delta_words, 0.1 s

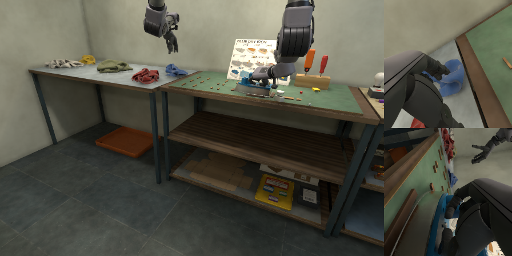R 367 290 1177, 17 68 71, -86 -25 44, 6, tips 15 31 108, 22 61 110, 5 43 71, -11 40 63, -27 38 57. L -130 156 1534, 0 100 0, -29 0 -96, 96, tips 15 12 123, 26 -105 124, 5 -106 125, -16 -106 122, -40 -102 103. Base. Camera 1141, 0 43 90, 100 -1 0

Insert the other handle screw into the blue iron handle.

R right 0 open 1t501500500i499501500m500500502r500500502l500500503 L right 0
